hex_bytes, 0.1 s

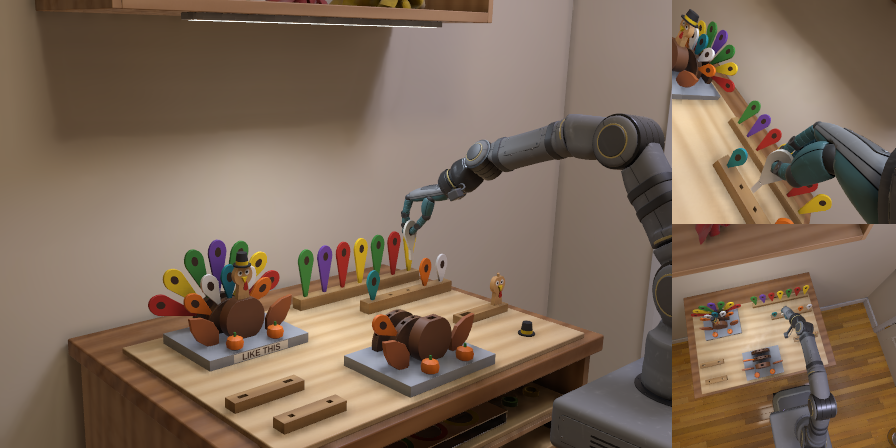R 167 388 1587, -19 97 12, -80 -23 55, 0, tips 15 39 103, 18 54 108, 2 48 106. Base. Camera 1464, 0 23 97, 100 -2 0

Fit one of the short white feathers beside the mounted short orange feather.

92978A7858177AA7EBFFF800800800800800800800800800800800800
